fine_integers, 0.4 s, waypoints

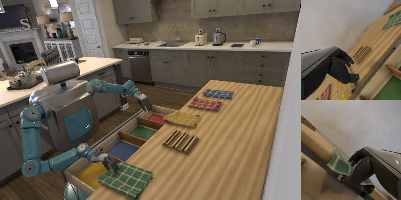R 608 -139 861, 72 0 -70, 70 -1 72, 52, tips 15 12 125, 21 82 126, 5 75 126. L 525 302 993, 39 0 -92, -90 20 -38, 36, tips 15 -22 124, 21 -72 125, 4 -72 125. Base. Camera 1274 -601 1616, -56 71 -43, 81 57 -11
60835,-13924,86128,17578,17487,7400,5165,1524,1169,12468,2113,8170,12583,460,7498,12572,52486,30224,99300,-17776,21735,-3573,3581,1506,-2153,12418,2108,-7225,12512,434,-7243,12483,0,0,0

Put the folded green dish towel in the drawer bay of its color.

60524,-13949,86470,17578,17481,7407,3727,1527,1843,12468,2111,7323,12584,400,6535,12574,52488,30229,99296,-17780,21736,-3578,3603,1500,-2131,12412,2158,-7242,12509,436,-7204,12466,-11,4,1
